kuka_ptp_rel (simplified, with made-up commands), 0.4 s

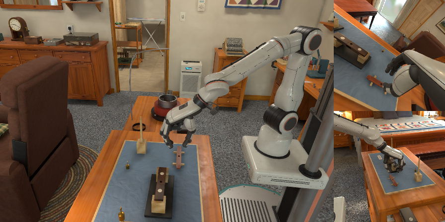R joints -27 -8 124 -36 37 34, 527 204 942, 0 1 -100, 100 5 0, 37, tips 21 37 176, 34 96 178, 9 96 178, -14 57 94, -30 55 85. Torso joints 404. Camera 497 995 1508, 9 -88 -47, -99 -11 2

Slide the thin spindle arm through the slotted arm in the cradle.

PTP_REL {A1 1.91, A2 -0.88, A3 2.76, A4 0.97, A5 -2.85, A6 -0.50}
GRIP(37.7)
